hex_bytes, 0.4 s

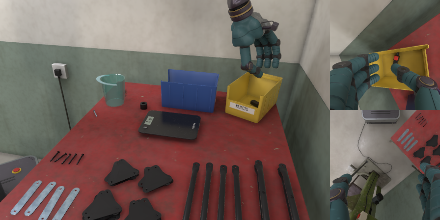R -412 147 291, 0 100 0, 85 0 53, 202, tips 0 -119 232, 37 116 235, 0 116 235, -37 116 235. L 400 374 1027, 49 87 6, -65 41 -64, 35, tips 0 33 232, 37 -30 234, 0 -31 235, -37 -30 234. Camera 564, 0 49 87, 100 -1 0

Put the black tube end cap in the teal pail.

8008008008008008000008008008008008008008008008008008008008008008008008008005A8800AF78628002F17BE8005248468003017C8
